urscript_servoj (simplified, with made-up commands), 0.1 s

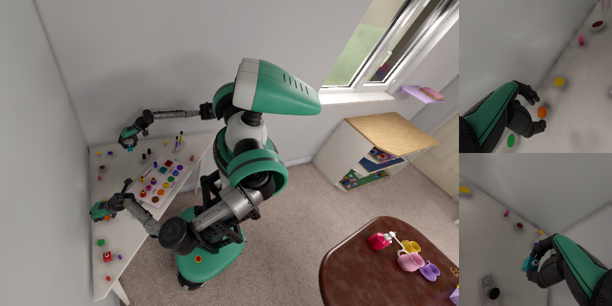R joints 12 44 -17 92 41 -51 6, 512 -331 92, 2 0 -100, 99 15 2, 25, tips 15 26 124, 24 65 126, 7 67 125, -10 40 61, -21 40 55. L joints 60 25 -93 71 31 -43 63, 559 65 38, 0 0 -100, -98 18 0, 41, tips 15 -19 125, 23 -74 125, 7 -75 125, -10 -40 66, -22 -39 60. Torso joints 355. Base. Camera 292 571 1019, -28 -66 -70, -96 16 23
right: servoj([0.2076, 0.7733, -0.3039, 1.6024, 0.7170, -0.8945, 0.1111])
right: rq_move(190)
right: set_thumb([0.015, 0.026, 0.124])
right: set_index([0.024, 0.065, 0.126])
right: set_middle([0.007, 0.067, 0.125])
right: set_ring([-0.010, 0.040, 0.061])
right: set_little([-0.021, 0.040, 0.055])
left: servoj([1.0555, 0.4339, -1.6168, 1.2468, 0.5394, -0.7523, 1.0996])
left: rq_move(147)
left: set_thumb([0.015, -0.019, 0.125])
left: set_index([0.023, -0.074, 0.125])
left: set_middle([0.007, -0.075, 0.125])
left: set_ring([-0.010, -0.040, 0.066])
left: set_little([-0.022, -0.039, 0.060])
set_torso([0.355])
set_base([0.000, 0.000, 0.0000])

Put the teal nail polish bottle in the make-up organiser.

right: servoj([0.1097, 0.8668, -0.2919, 1.7316, 0.8693, -0.8761, -0.0199])
right: rq_move(229)
right: set_thumb([0.016, 0.033, 0.123])
right: set_index([0.023, 0.061, 0.125])
right: set_middle([0.006, 0.064, 0.124])
right: set_ring([-0.010, 0.041, 0.059])
right: set_little([-0.021, 0.041, 0.053])
left: servoj([1.0497, 0.4296, -1.6159, 1.2399, 0.5244, -0.7475, 1.1088])
left: set_index([0.023, -0.075, 0.125])
left: set_little([-0.021, -0.039, 0.060])
